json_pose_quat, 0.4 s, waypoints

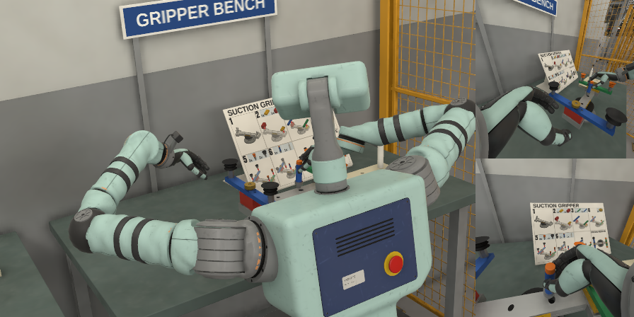R 569 -274 154, 37 60 -71, 86 -50 3, 11, tips 12 28 104, 18 52 105, 3 51 105. L 546 41 233, -37 -63 -68, -87 49 2, 42, tips 13 -12 104, 18 -66 105, 4 -67 105. Base. Camera -849 682 845, 83 -44 -36, -49 -87 -7
{"right": {"position": [0.569, -0.274, 0.154], "rotation": [0.178, -0.798, -0.466, -0.337], "gripper": 0.011, "thumb": [0.012, 0.028, 0.104], "index": [0.018, 0.052, 0.105], "middle": [0.003, 0.051, 0.105]}, "left": {"position": [0.546, 0.041, 0.233], "rotation": [0.352, 0.467, -0.788, 0.193], "gripper": 0.042, "thumb": [0.013, -0.012, 0.104], "index": [0.018, -0.066, 0.105], "middle": [0.004, -0.067, 0.105]}, "base": [0.000, 0.000, 0.000]}

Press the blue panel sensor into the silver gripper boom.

{"right": {"position": [0.569, -0.276, 0.153], "rotation": [0.175, -0.802, -0.468, -0.327], "gripper": 0.000, "thumb": [0.015, 0.045, 0.098], "index": [0.018, 0.042, 0.101], "middle": [0.004, 0.045, 0.102]}, "left": {"gripper": 0.041}}
